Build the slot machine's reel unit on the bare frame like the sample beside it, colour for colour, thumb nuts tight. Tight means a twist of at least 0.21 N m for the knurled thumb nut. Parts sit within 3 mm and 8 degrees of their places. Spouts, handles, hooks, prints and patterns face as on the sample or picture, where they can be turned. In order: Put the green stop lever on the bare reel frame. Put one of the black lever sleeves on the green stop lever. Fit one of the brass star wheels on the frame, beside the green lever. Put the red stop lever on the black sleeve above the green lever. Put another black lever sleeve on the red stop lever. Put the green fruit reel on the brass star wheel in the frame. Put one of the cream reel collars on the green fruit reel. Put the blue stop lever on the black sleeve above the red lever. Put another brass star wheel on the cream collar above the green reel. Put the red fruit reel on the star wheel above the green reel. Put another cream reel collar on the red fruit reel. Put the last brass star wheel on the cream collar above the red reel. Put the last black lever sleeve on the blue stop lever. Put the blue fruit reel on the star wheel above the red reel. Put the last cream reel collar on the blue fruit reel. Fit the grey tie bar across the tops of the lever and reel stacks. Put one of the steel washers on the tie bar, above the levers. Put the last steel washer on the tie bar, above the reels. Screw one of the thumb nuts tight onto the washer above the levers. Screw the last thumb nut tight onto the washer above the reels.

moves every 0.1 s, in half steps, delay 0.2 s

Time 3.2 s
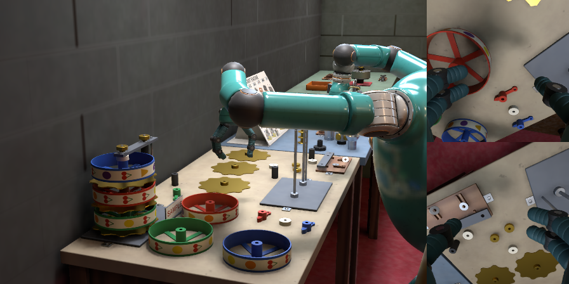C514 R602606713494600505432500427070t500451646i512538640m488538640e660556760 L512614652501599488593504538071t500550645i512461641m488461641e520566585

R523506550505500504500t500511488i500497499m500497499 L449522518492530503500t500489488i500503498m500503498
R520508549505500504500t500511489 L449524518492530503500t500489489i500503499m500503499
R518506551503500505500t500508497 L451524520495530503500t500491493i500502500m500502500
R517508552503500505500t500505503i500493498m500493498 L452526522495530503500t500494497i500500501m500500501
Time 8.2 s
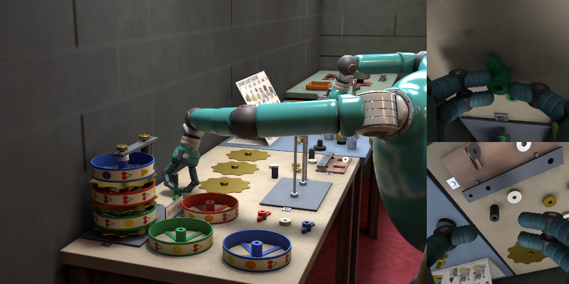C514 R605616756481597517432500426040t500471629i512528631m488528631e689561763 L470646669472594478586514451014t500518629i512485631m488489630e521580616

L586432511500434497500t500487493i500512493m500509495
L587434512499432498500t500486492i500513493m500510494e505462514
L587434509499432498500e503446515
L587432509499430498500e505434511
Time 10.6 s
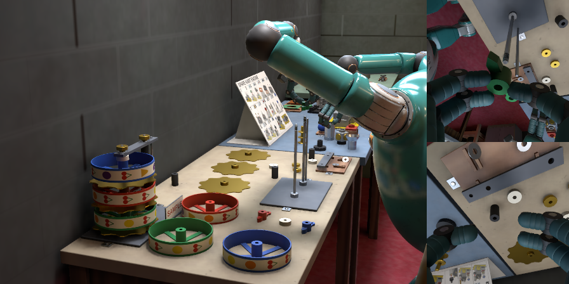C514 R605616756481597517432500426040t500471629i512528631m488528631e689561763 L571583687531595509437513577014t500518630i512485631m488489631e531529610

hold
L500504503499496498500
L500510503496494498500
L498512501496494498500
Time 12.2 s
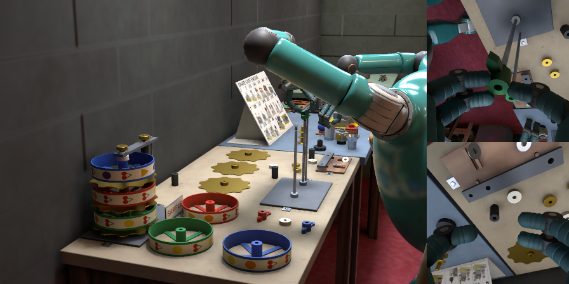C514 R605616756481597517432500426040t500471629i512528631m488528631e689561763 L571591688533594508432518571014t500518630i512485631m488489631e530532611

L500510500
L500510500
L500510500
hold
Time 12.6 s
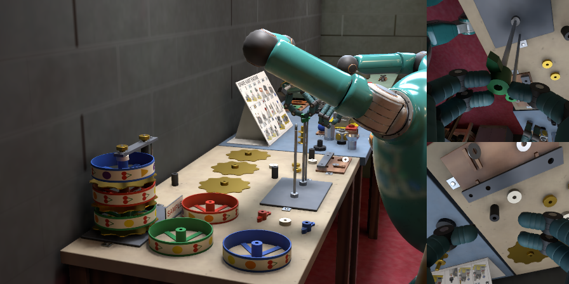C514 R605616756481597517432500426040t500471629i512528631m488528631e689561763 L571594688533594508432518571014t500518630i512485631m488489631e530533612

hold
hold
L500526500
L500556500
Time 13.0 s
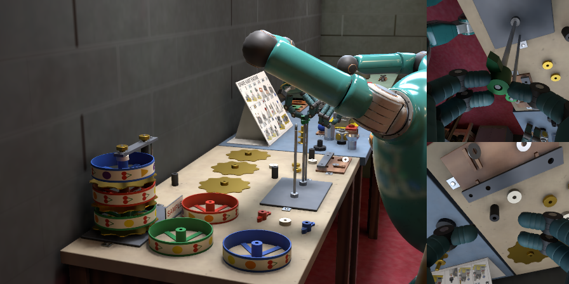C514 R605616756481597517432500426040t500471629i512528631m488528631e689561763 L571595688533594508432518571014t500518630i512485631m488489631e529533612

L500576500
L500582500i500515491
L500586500
L500586500
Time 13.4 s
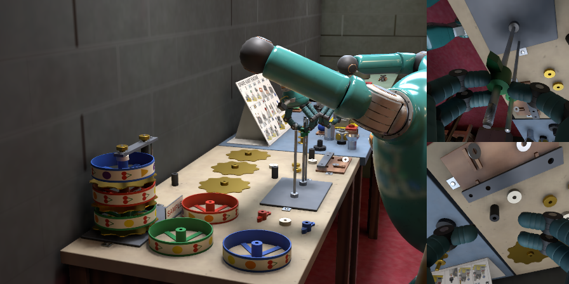C514 R605616756481597517432500426040t500471629i512528631m488528631e689561763 L571609688533594507432518571014t500518630i512485631m488489631e527539614

L500584500e492532516
L500584500e494528516
L500582500
L500580500500498500500
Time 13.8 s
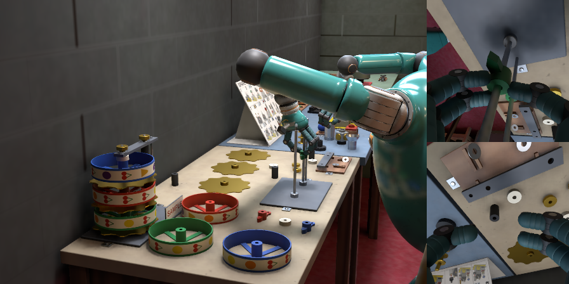C514 R605616756481597517432500426040t500471629i512528631m488528631e689562763 L571628687533594507432518571014t500518630i512485631m488489631e525547618

L500566500
L500548500
L500524500
L500508500
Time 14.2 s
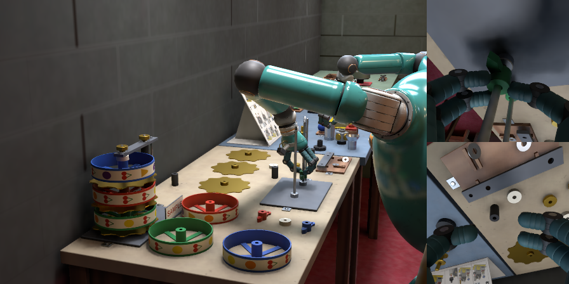C514 R605616756481597517432500426040t500471629i512528631m488528631e689562763 L571642687533594508432519571014t500518630i512485631m488489631e524554621

hold
hold
Lt500493496i500508496m500504498
Lt500499500i500501500m500501500
Lt500502500i500499500m500498500
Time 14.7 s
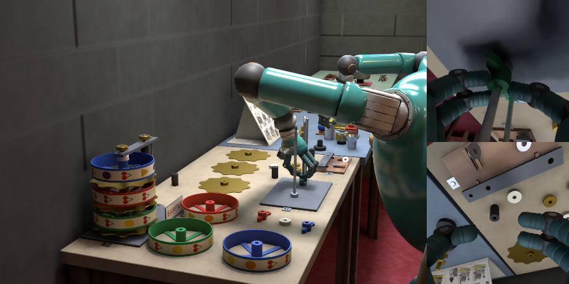C514 R605616756481597517432500426040t500471629i512528631m488528631e689562763 L571644687533594508432518571014t500518630i512485631m488489631e524555621

Lt500503500i500497500m500497500
Lt500505500i500495500m500495500
Lt500507500i500492500m500489500
Li500492499m500489500
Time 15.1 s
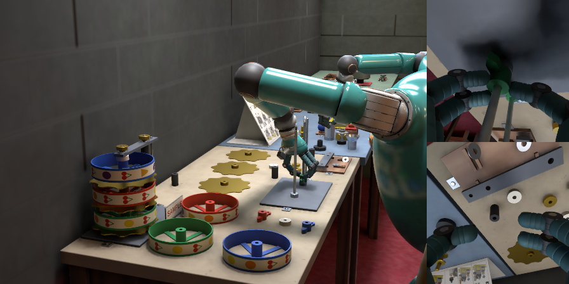C514 R605616756481597517432500426040t500471629i512528631m488528631e689562763 L571643687533594508432518571018t500520630i512483631m488487631e524555621

Lt500503500i500495499
hold
hold
hold
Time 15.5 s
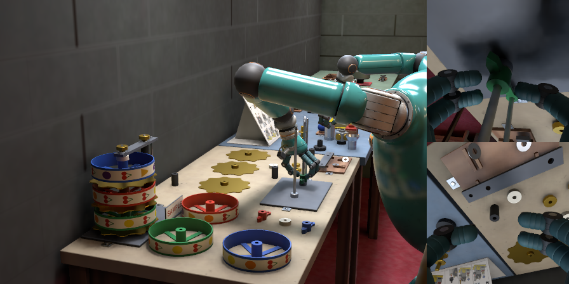C514 R605616756481597517432500426040t500471629i512528631m488528631e689562763 L571643687533594508432518571033t500526630i512476631m488477631e524555621

hold
L498488497
L491466491500498500500
L471458479503486500500
L444474461503468500500
L418490467503454500500
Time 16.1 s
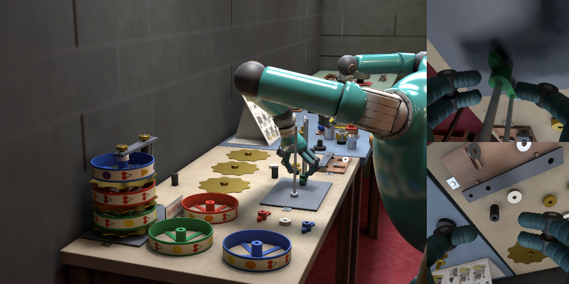C514 R605616756481597517432500426040t500471629i512528631m488528631e689562763 L569639686533594509430518569033t500526630i512476631m488476631e524552616

L405494494503450500500
L402492520501452502500e498492470
L403492536501452502500e501490492
L404490541502454503500
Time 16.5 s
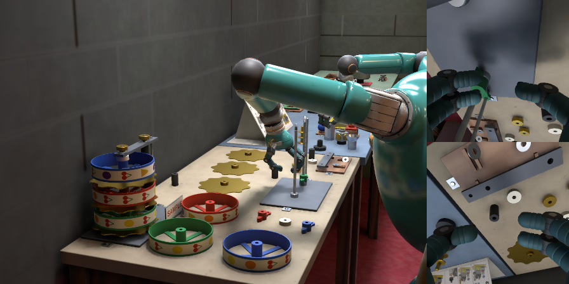C514 R605616756481597517432500426040t500471629i512528631m488528631e689562763 L551636682527594521411516543033t500526630i512476631m488476631e522550603

L407492541502454503500
L407492541502454503500
L405492542502454503500
L405492542502454503500
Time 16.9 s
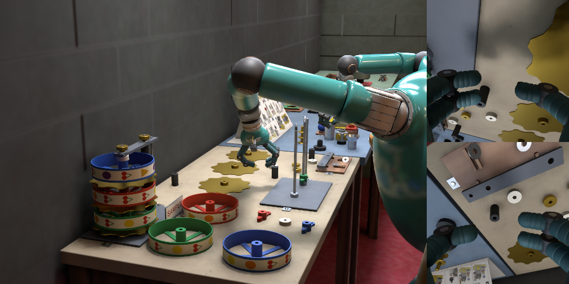C514 R605616756481597517432500426040t500471629i512528631m488528631e689561763 L533634690518594529402514515033t500526630i512476631m488476631e522549604

L405492542502454503500
L405492542501454504500
L405492542500454503500
L407492541500454503500
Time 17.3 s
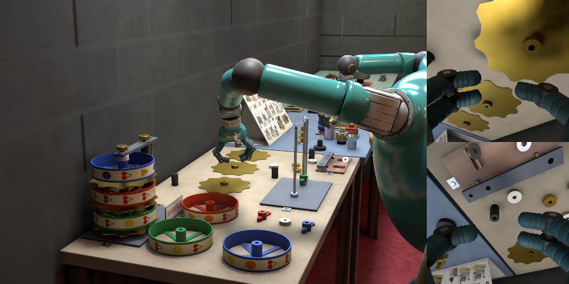C514 R605616756481597517432500426040t500471629i512528631m488528631e689561763 L512632699506594535403513481033t500526630i512476631m488476631e522551610

L406494540501454504500
L404498526501450504500
L401504506499442506500
L408510477499440506500
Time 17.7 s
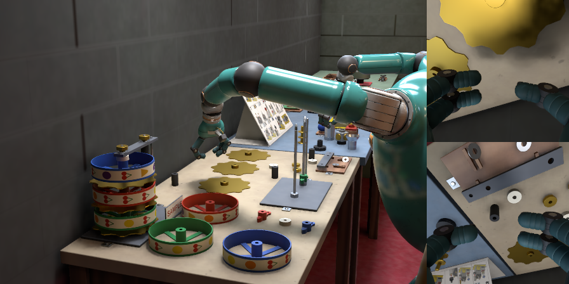C514 R605616756481597517432500426040t500471629i512528631m488528631e689561763 L491630708492594534414511450033t500526630i512476631m488476631e524555621

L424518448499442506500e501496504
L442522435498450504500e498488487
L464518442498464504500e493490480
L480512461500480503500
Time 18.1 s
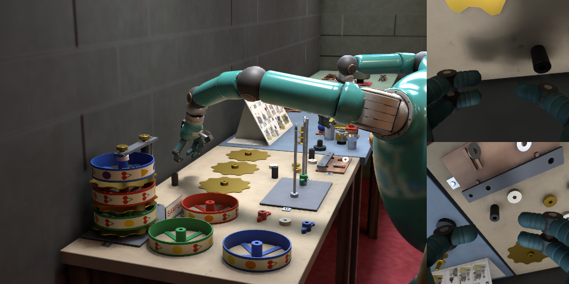C514 R605616756481597517432500426040t500471629i512528631m488528631e689561763 L472633703476593526443508419033t500526630i512476631m488476631e526557628

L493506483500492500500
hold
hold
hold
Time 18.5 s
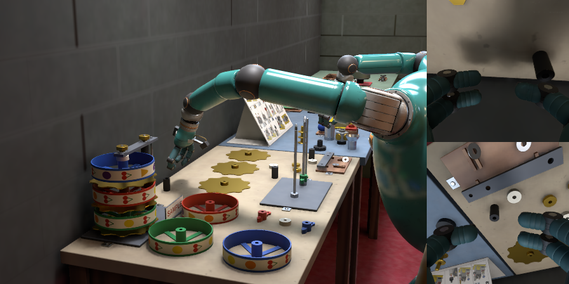C514 R605616756481597517432500426040t500471629i512528631m488528631e689561763 L466635694470593521458507410033t500526630i512476631m488476631e525556624

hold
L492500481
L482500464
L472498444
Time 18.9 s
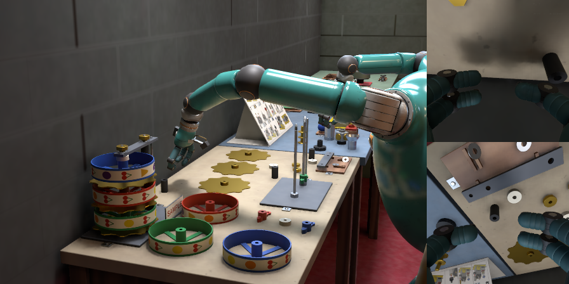C514 R605616756481597517432500426040t500471629i512528631m488528631e689561763 L467635694470593521458507410033t500526630i512476631m488476631e525556623

L468500434
L471500442
L481500459
L491500480
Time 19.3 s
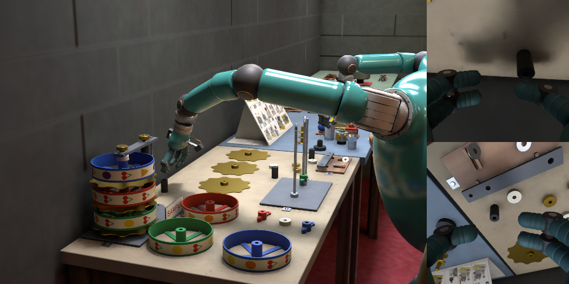C514 R605616756481597517432500426040t500471629i512528631m488528631e689561763 L461635682470593521458507410033t500526630i512476631m488476631e522555614

hold
hold
hold
L495514503
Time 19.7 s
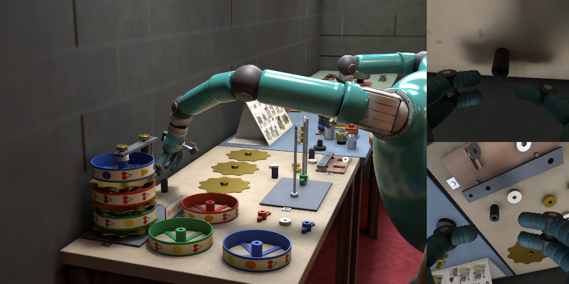C514 R605616756481597517432500426040t500471629i512528631m488528631e689561763 L459635678470593521458507410033t500526630i512476631m488476631e522555612

L489528505
L491538504500500503500
L492536503
L497532500500500500500
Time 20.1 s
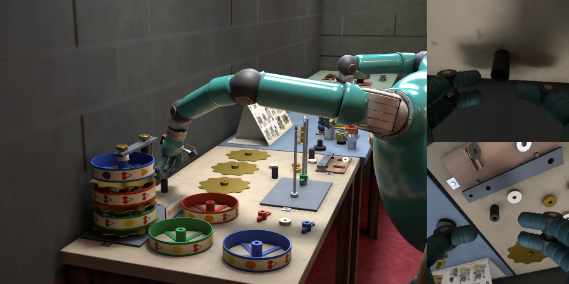C514 R605616756481597517432500426040t500471629i512528631m488528631e689561763 L457639679470593521458507410033t500526630i512476631m488476631e522558613

L500526500
L500516500
hold
hold
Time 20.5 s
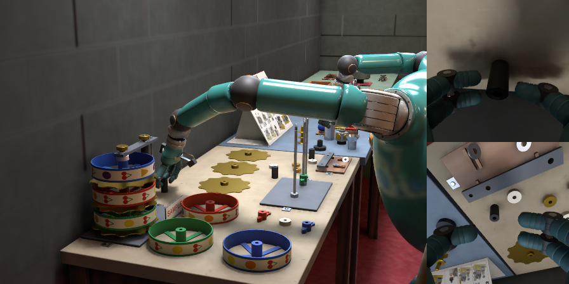C514 R605616756481597517432500426040t500471629i512528631m488528631e689561763 L457646679470593521458506410033t500526630i512476631m488476631e521563615

hold
Lt500493500i500505500m500505500
hold
Li500505500m500505500
Li500505500m500505500
Lt500498500i500505500m500505500
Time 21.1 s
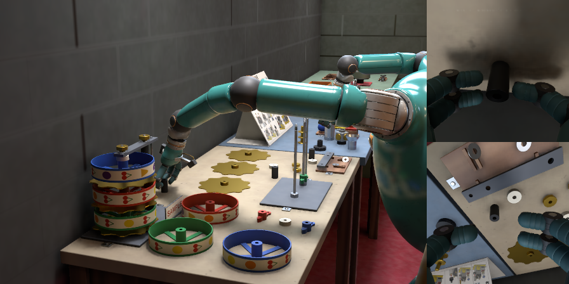C514 R605616756481597517432500426040t500471629i512528631m488528631e689561763 L457646679470593521458506410024t500521630i512479631m488479631e521563615

Li500505500m500505500
Lt500497500i500505500m500505500
Lt500496500i500505500m500505500
Lt500501500i500500499m500503500
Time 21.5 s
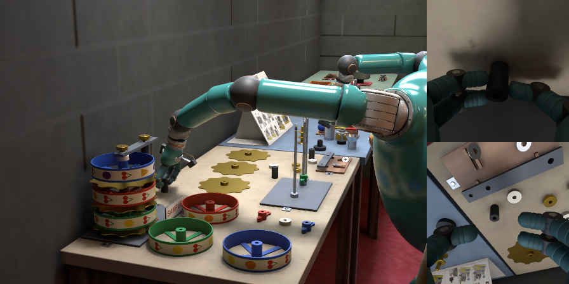C514 R605616756481597517432500426040t500471629i512528631m488528631e689561763 L457646679470593521458506410017t500519630i512484631m488484631e521563615

Lt500499498i500502498m500502498
Lt500496496i500504497m500503497
Lt500494496m500503497
Lt500496498i500503499m500502499
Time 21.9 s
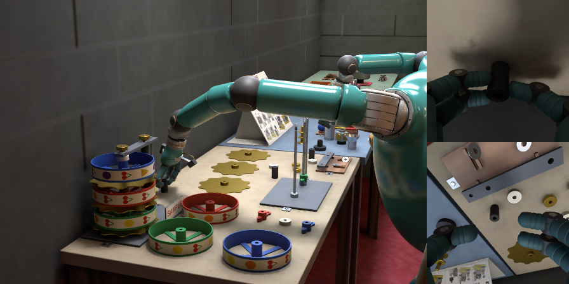C514 R605616756481597517432500426040t500471629i512528631m488528631e689561763 L457646679470593521458507410015t500519630i512486630m488487631e521563615

Lt500496499i500504499m500503500
hold
Lt500495498i500505498m500503498
Lm500504498
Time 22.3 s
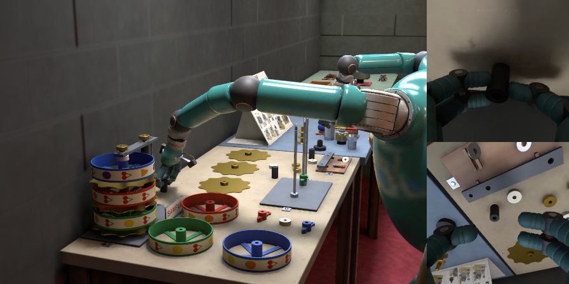C514 R605616756481597517432500426040t500471629i512528631m488528631e689561763 L457646679470593521458506410014t500517629i512486630m488487630e521563615

Li500506498
Lt500494498
hold
hold
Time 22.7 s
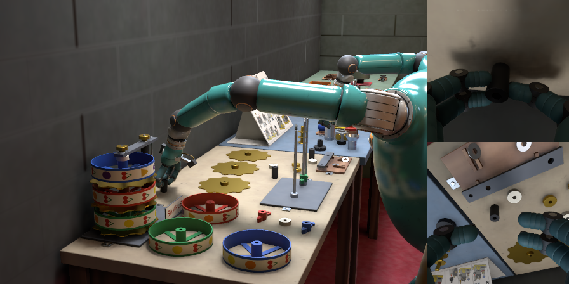C514 R605616756481597517432500426040t500471629i512528631m488528631e689561763 L457646679470593521458506410013t500517629i512486631m488488630e521563615

L517482503500506500500t500494497i500506497m500504498
L537460508500512500500i500507497
L562442515499522498500t500494497m500505498
L583442517498530497500
L594440519498532497500e508440470
